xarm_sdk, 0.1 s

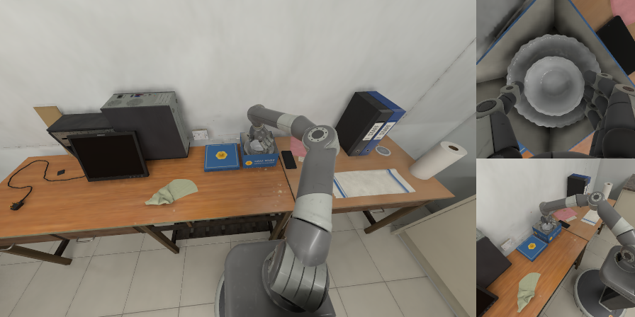R 792 -62 869, 17 -17 -97, -71 -70 0, 115, tips 0 -73 175, 30 60 178, 0 65 177, -30 57 178. Base. Head -5 48. Camera 19 150 1603, 67 -6 -74, -9 -100 0
arm.set_servo_cartesian([792.3, -62.4, 869.1, -179.9, -14.1, -45.6])
arm.set_gripper_position(642)
arm.move_thumb(0.0, -73.5, 175.3)
arm.move_index(30.3, 59.7, 177.8)
arm.move_middle(0.0, 64.9, 177.5)
arm.move_ring(-30.3, 56.8, 178.2)
base.move(0.0, 0.0, 0.0)
head.move(-5.1, 48.0)

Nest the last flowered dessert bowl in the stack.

arm.set_servo_cartesian([792.4, -62.4, 892.0, -179.9, -14.1, -45.6])
arm.set_gripper_position(680)
arm.move_thumb(0.0, -77.5, 175.3)
arm.move_index(30.3, 65.8, 177.8)
arm.move_middle(0.0, 68.9, 177.5)
arm.move_ring(-30.3, 62.8, 178.2)
base.move(0.2, 0.0, 0.0)
